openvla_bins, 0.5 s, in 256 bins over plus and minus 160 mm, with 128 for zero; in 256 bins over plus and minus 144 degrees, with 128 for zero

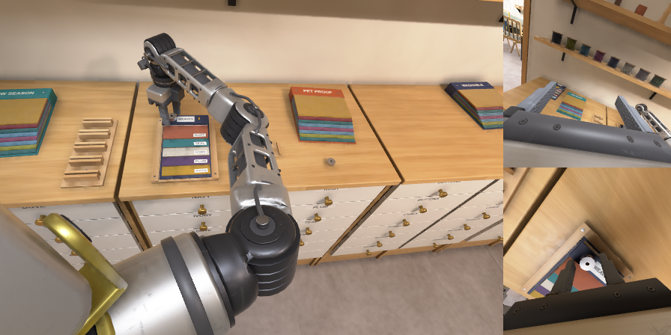R -241 -156 806, -11 61 78, 39 -70 60, 45. L -539 -34 170, -32 -73 61, 95 -27 17, 110. Base. Camera 622, 11 -61 -78

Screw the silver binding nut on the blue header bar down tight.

128 128 128 133 96 87 105 128 128 128 128 128 128 255 128 128 128
